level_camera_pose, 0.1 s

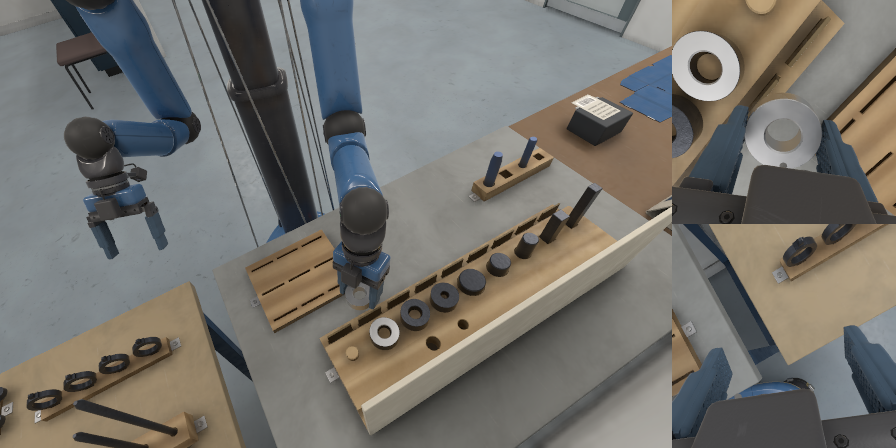R -474 555 404, 7 87 -49, -99 0 -15, 94. L -24 649 322, -9 99 -14, -85 0 53, 57. Base. Camera 760, -9 79 61, 99 11 0
R381639351507587451401500485094 L494662331491599486415500553057 B500500500

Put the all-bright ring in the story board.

L492661319491598485415500553047
